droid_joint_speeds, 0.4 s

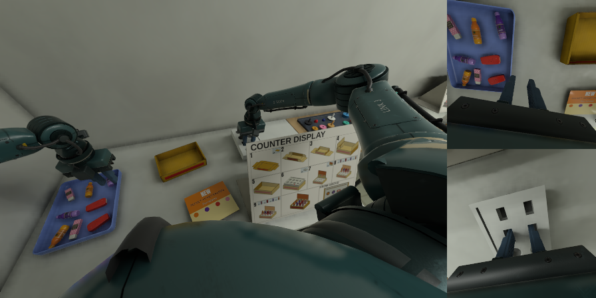R joints 92 47 -123 75 -79 61 34, 519 -351 59, -1 0 -100, 17 99 0, 28. L joints 96 42 -109 96 -88 73 42, 488 206 143, 2 0 -100, -19 -98 0, 26. Torso joints 439. Base. Head -24 47. Camera 102 -33 566, 62 -28 -73, -41 -91 0

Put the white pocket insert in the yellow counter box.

[0.12, -0.35, 0.10, 0.12, -0.01, 0.15, -1.05, 0.86, 0.00, 0.00, 0.00, 0.00, 0.00, 0.00, 0.00, 0.77, -0.001, 0.000, 0.000, 0.000, 0.00, 0.00]
